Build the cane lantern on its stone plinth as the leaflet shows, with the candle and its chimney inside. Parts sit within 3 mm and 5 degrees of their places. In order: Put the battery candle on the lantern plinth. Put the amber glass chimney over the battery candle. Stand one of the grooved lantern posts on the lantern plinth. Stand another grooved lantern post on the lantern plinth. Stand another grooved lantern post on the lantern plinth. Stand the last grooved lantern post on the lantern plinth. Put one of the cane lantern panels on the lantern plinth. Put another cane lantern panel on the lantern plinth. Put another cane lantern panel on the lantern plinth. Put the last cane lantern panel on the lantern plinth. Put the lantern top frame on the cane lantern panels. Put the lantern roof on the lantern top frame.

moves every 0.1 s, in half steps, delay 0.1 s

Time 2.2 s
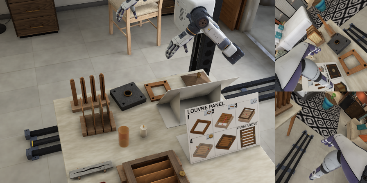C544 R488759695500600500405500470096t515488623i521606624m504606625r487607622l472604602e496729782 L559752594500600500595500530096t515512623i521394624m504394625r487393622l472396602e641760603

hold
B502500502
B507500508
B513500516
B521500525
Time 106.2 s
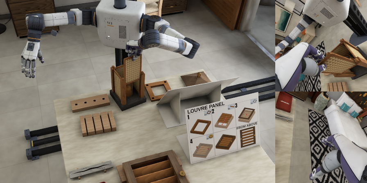C544 R378747550500600500479500402096t515488623i521606624m504606625r487607622l472604602e355736643 L498755578472596494549509413000t516462624i525447626m506447625r490457556l478458551e577750599

L498608500e525548517
L500608500e523544517
L500604500
L500588500
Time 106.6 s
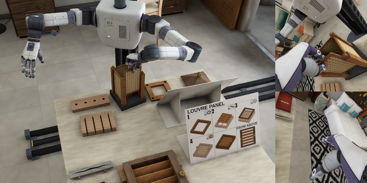C544 R378747550500600500479500402096t515488623i521606624m504606625r487607622l472604602e355736643 L498779578472596494549509413000t516462624i525447626m506447625r490457556l478458551e582759602

L500564500
L500534500
hold
hold
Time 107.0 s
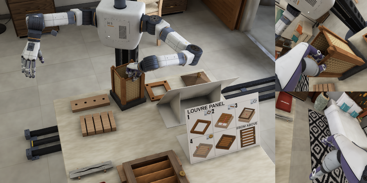C544 R378747550500600500479500402096t515488623i521606624m504606625r487607622l472604602e355736643 L498788578472596494548509413000t516462624i525447626m506447625r490457556l478458551e583763603

hold
Lt502491497i498505498m500503498
Lt500501500i500501500m500501500
Lt500502500i500498500m500498500
Lt500504500i500495500m500496500
L500500500t500504500i501490501m500493500r500501502l500501501
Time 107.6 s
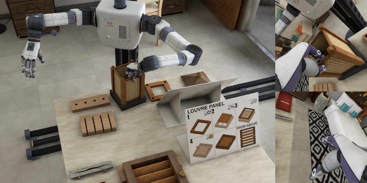C544 R378747550500600500479500402096t515488623i521606624m504606625r487607622l472604602e355736643 L498788578472596494549509413005t516465624i525445626m507444625r490457556l478458551e583763603

Lt500504500i499493500r500500504l501502505
Lt499501500i499497499m500497500r500501503l500501503
Lr500502506l501502505
L500498500l500500503
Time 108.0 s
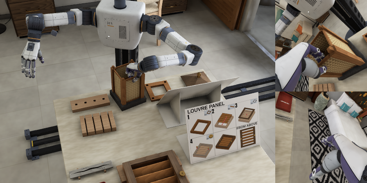C544 R378747550500600500479500402096t515488623i521606624m504606625r487607622l472604602e355736643 L498788578472596494549509413014t515468624i524439625m507439625r490458560l478459554e583763603

Lr500499503
L500480500r500500502l500500502
L500452500r500500502
L508436504500494500500t500501500i500499500m500499500
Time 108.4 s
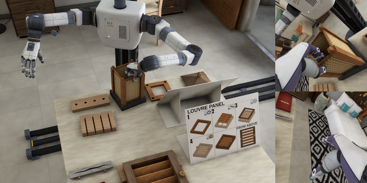C544 R378747550500600500479500402096t515488623i521606624m504606625r487607622l472604602e355736643 L498783578472596494549509413013t515467624i524439625m507439625r490459565l478460558e582762602

L521438513500486498500l501500501e519468513
L535454524502476494500t500503500i500498500m500497500
L548472532502468492500
L556490535504464492500t500504500i500497500m500496500l500501501
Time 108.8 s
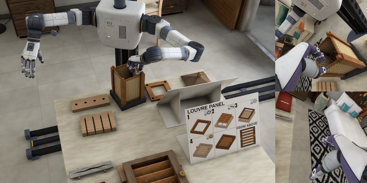C544 R377747550500600500479500402096t515488623i521606624m504606625r487607622l472604602e355736643 L503774581475596492559508419017t515469624i524437625m507437625r490459566l479460559e589757608

L558498533504462494500
L558500535506460494500t500503500i500496500m500497500
L556500535506460494500
L556502535506462494500t500503500i500496500m500497500
